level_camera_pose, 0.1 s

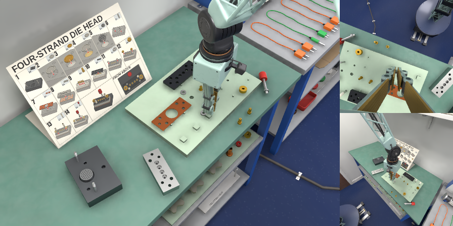R 131 946 757, 1 100 1, -50 2 -87, 6. Camera 1041, 0 79 61, 100 0 0
R533737439501600501450502413006

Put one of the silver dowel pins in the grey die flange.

R519736433500600500453500412001
